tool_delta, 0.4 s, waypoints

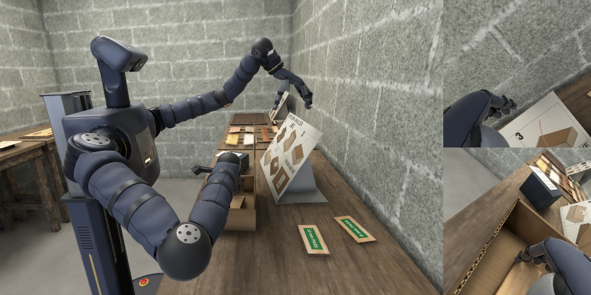R 9 446 747, 1 100 5, 12 -5 99, 94, tips 15 -10 122, 21 93 127, 4 106 125, -13 110 120, -28 99 105. L 244 129 840, 0 100 0, -100 0 4, 96, tips 15 12 123, 21 -106 124, 4 -106 125, -13 -107 122, -28 -104 102. Base. Camera 475, -1 31 95, 100 4 0

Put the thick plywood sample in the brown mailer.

R500498515503501500502t501491496i500506498m500508496r499511494l500504498 L499498501500500500500
